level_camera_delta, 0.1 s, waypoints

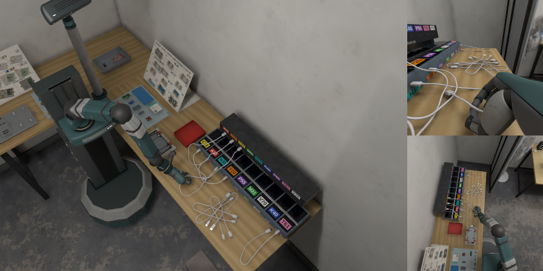R -126 1684 875, 60 75 27, 41 0 -91, 0, tips 18 37 106, 20 47 107, 6 45 63. Base. Camera 1703, -2 82 57, 100 3 0

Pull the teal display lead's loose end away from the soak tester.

R455505475492495518501t501505498i501494497m500500500 B500500500
